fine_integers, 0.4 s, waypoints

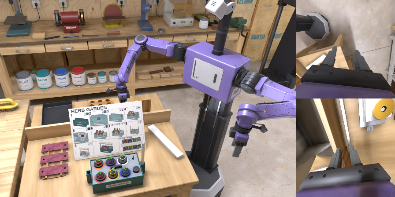R 461 -368 121, 11 19 -98, -52 -83 -22, 28. L 430 386 313, 0 0 -100, 85 53 0, 54. Base. Camera 1294 637 1152, -59 -56 -59, -71 71 4
46122,-36789,12147,-28141,8038,-720,2791,43047,38553,31316,-15241,-27452,-17,5446,0,0,0

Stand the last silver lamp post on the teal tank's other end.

45764,-36675,1642,-28362,7783,-922,2790,43013,38579,31296,-15239,-27444,-12,5446,13,1,-1
